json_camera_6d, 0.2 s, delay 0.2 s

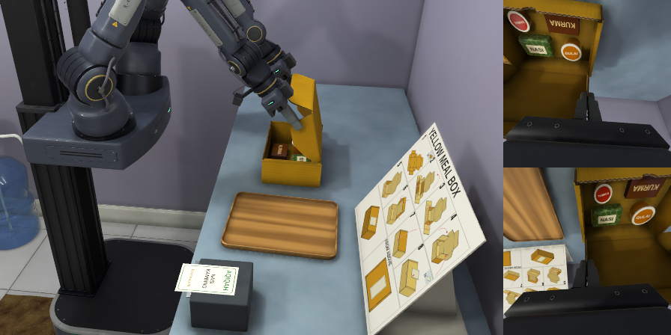R 119 -112 1333, 62 70 36, 10 -52 85, 2. L 141 -223 1515, 62 70 36, 11 -52 85, 2. Base. Camera 1593, 2 -85 -53
{"right": {"position": [0.119, -0.112, 1.333], "rotation": [-0.781, 0.485, 0.394, 0.105, -0.521, 0.847], "gripper": 0.002}, "left": {"position": [0.141, -0.223, 1.515], "rotation": [-0.781, 0.483, 0.397, 0.107, -0.523, 0.846], "gripper": 0.002}, "base": [0.000, 0.000, 0.000]}

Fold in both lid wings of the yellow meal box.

{"right": {"position": [0.104, -0.103, 1.342], "rotation": [-0.693, 0.542, 0.476, 0.154, -0.533, 0.832], "gripper": 0.000}, "left": {"position": [0.126, -0.213, 1.519], "rotation": [-0.696, 0.593, 0.404, 0.060, -0.513, 0.856], "gripper": 0.000}, "base": [0.000, 0.000, 0.000]}
